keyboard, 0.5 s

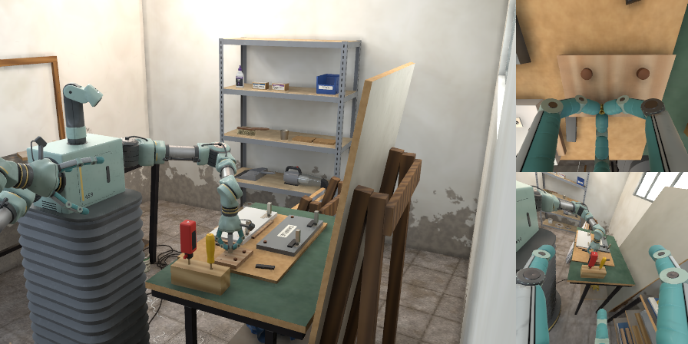R -454 397 1213, 61 29 74, 73 17 -67, 142, tips 0 -82 147, 71 41 147, -71 41 147. L -96 824 1676, 0 100 0, 7 0 -100, 6, tips 0 11 132, 10 -6 132, -9 -6 132. Base. Camera 859, 0 29 96, 100 -1 0

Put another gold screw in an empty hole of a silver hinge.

L> d17 r35 w46 e10 x2
